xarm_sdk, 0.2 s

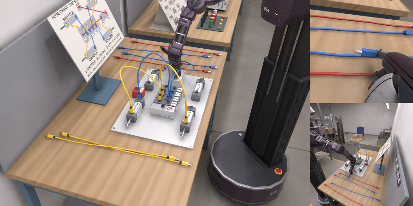R 435 -353 882, 28 -39 -87, -92 -36 -14, 76, tips 13 -10 103, 18 119 83, 5 37 62, -8 34 56, -18 32 50. Base. Camera 1180 922 1839, -35 -69 -64, -89 46 -1
arm.set_servo_cartesian([435.3, -353.2, 882.4, -171.2, -27.7, -72.6])
arm.set_gripper_position(801)
arm.move_thumb(12.8, -10.4, 103.0)
arm.move_index(18.5, 119.5, 82.6)
arm.move_middle(5.1, 36.9, 61.9)
arm.move_ring(-8.2, 33.6, 55.6)
arm.move_little(-18.3, 32.4, 50.1)
base.move(0.0, 0.0, 0.0)

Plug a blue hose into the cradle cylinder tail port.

arm.set_servo_cartesian([435.1, -353.2, 882.5, -171.2, -27.7, -72.6])
arm.set_gripper_position(805)
arm.move_thumb(12.9, -10.5, 103.0)
arm.move_index(18.2, 119.5, 82.2)
arm.move_middle(5.1, 36.9, 62.0)
arm.move_ring(-8.2, 33.5, 55.6)
arm.move_little(-18.1, 32.4, 50.1)
base.move(0.0, 0.1, 0.0)
